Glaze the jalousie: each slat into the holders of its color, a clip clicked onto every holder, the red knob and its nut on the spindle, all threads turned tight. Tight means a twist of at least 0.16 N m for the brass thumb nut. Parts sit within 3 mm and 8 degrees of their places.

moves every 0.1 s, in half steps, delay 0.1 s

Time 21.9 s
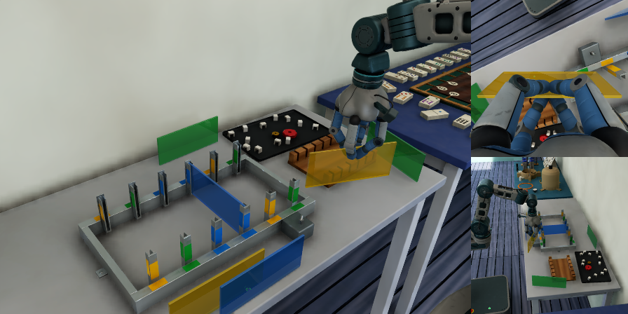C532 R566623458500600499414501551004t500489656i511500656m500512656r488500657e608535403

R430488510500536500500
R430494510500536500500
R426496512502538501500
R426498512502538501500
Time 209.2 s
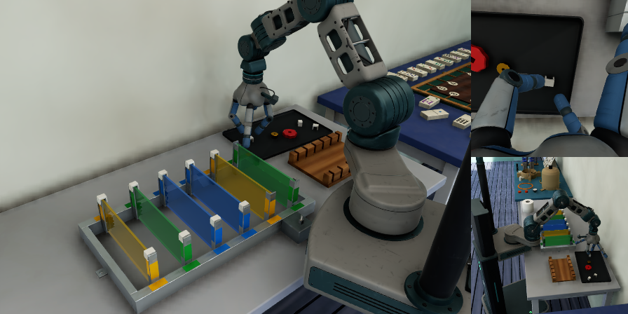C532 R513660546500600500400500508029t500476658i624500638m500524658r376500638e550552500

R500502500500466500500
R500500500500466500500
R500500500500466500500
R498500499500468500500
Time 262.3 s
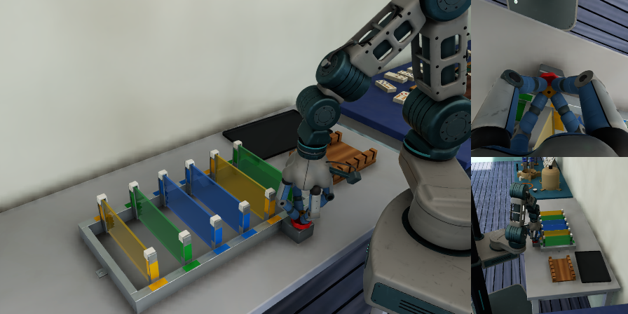C532 R541655440499600501401499486015t500482654i517500655m500516655r483500655e588536450

R501502498505608508500e516504489
R501502498504608509500
R501502498501608513500
R501502498501608513500
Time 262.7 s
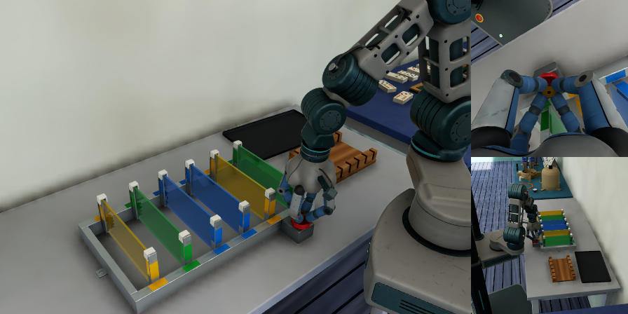C532 R541655441496600506421493560015t500482654i517500655m500516655r483500655e590536448

R501500498498608511500
R501502498494608510500m500459463
R501502498494608510500
R499502497494608510500
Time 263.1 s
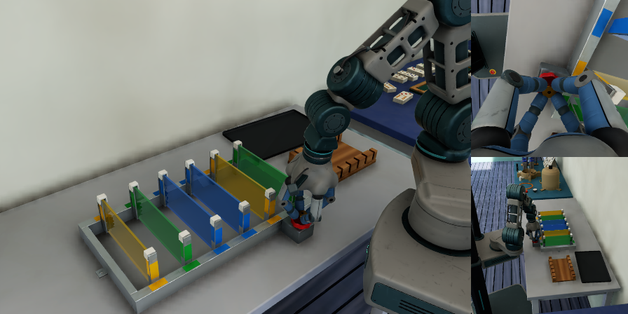C532 R541655441494599508488491599015t500482654i518500655m500517655r483500655e592537447

R498502499492608509500e497500501
R498500499492608509500
R498502499494608510500
R498500499495600508500t500518489i472500482m500467474r527500483
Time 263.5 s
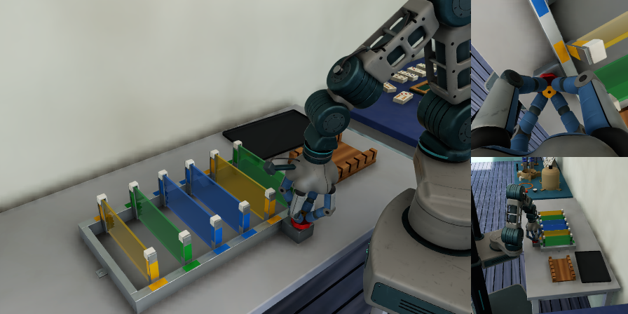C532 R541655441494600508563498578015t500482654i518500655m500516655r483500655e592537447

R498498499497562505500t500507497i490500495m500487493r510500495
R498494499t500499500i501500500m500501500r499500500
R498488499502488501500t500497500i503500500m500503500r497500500
R498482499503466499500t500497502i499500500m500501501r499500501
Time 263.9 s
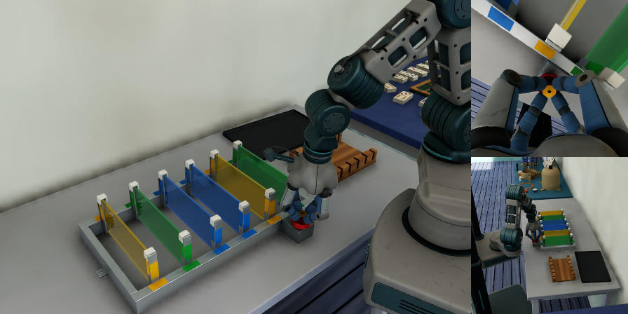C532 R541655440494600508586501550020t500480655i520500656m500519656r481500655e593537446

R498486499505432496500t500504499i489500495m500490496r510500496
R500496500507404493500t500513494i477500488m500478488r522500489
R499502502508390491500t500520489i471500481m500471481r529500481
R499500502508388491500t500496502i505500503m500504502r496500502
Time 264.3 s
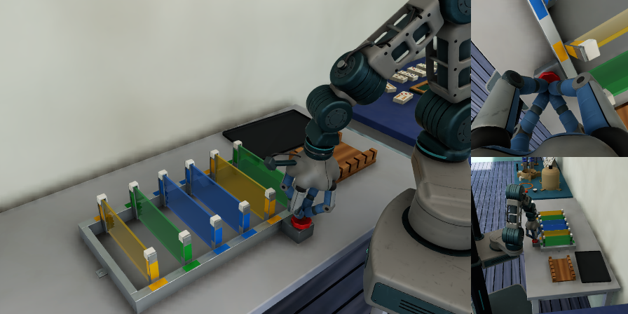C532 R541652440493599508547496588005t500487652i509500651m500510652r490500652e594536447

R500500500508388491500t500494504i504500503m500502502r496500503
R502500501508388491500t500491505i512500506m500511505r488500506
R502500501508388491500t500495503r489500505
R502502501508388491500m500507503r488500506
